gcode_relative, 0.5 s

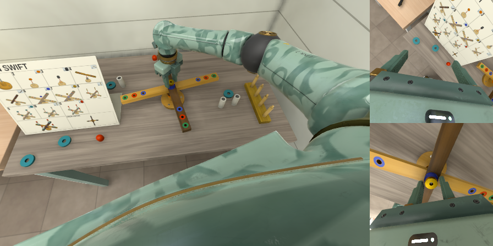R 555 -152 136, 0 0 -100, 46 -89 0, 39. L 419 383 332, 47 18 -86, 35 -94 -1, 110. Base. Camera 100 -25 638, 43 -18 -89, -39 -92 0

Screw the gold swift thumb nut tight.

T1 G91 G1 X0.7 Y0.3 Z-0.5 A0.0 B0.1 C-16.7 S0.0
